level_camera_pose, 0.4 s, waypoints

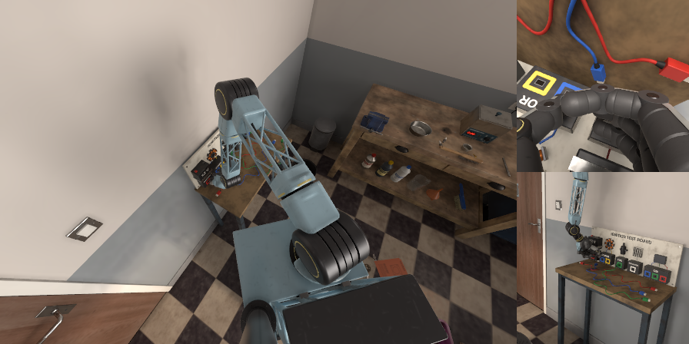R -265 1071 609, -45 77 45, -37 30 -88, 27, tips 0 -54 176, 30 -25 126, 0 -4 168, -30 -2 169. Base. Head -13 58. Camera 1139, 0 85 52, 100 0 0
R434768402455577545463530412027t500500500i500500500m500500500r500500500 B500500500 E500500

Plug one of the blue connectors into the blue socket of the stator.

R433780403455577545464530412027
